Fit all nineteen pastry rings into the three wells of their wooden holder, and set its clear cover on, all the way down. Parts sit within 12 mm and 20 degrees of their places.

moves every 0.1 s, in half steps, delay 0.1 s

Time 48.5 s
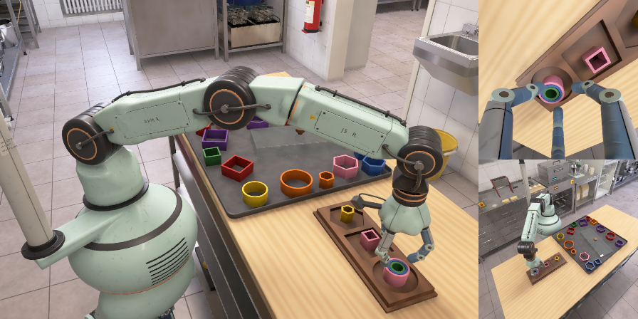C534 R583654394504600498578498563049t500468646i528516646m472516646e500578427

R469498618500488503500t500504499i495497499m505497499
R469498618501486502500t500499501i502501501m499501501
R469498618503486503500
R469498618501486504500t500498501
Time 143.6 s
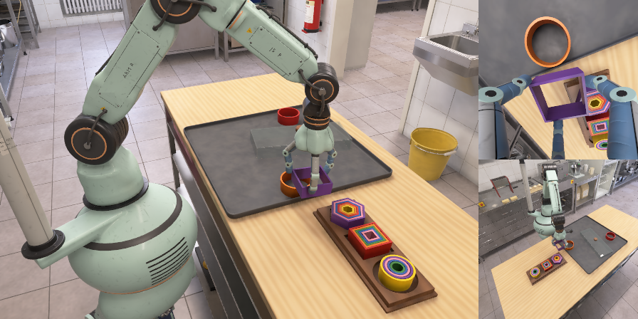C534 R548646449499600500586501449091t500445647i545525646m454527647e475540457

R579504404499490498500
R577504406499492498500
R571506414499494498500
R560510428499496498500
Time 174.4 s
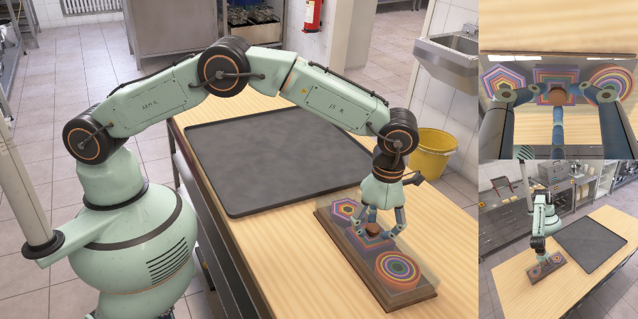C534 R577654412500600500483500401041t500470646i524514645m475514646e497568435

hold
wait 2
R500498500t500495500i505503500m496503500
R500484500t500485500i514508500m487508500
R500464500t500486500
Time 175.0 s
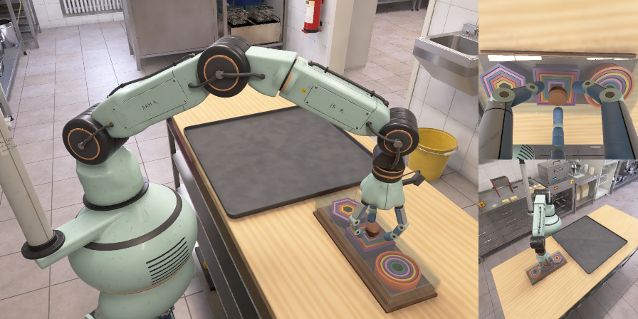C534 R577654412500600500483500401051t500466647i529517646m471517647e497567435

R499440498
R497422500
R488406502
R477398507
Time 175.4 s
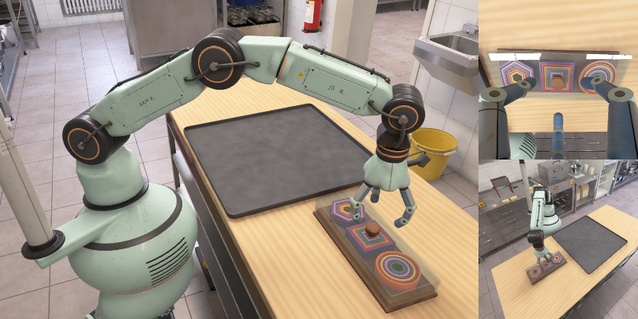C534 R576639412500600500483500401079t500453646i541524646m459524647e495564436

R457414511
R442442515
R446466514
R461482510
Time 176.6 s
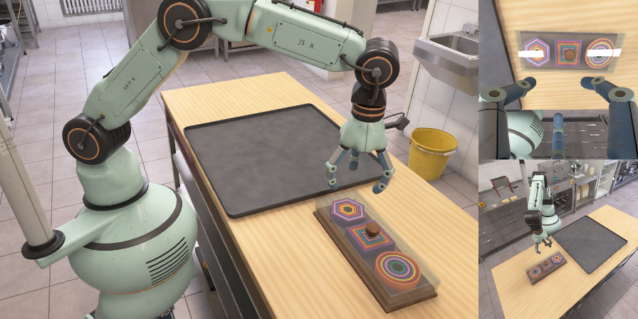C534 R562621416500600500483500401080t500452646i542524646m459524647e480546440

hold
hold
hold
hold
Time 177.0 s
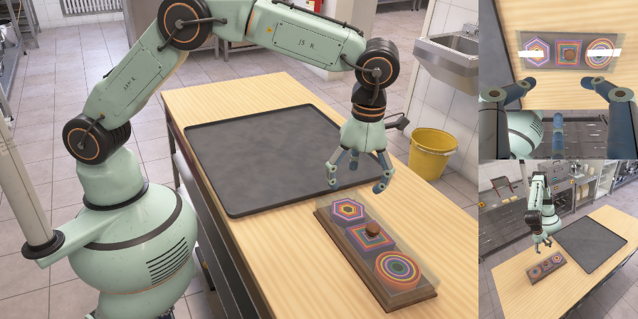C534 R562621416500600500483500401080t500452646i542524646m459524647e480546440

done
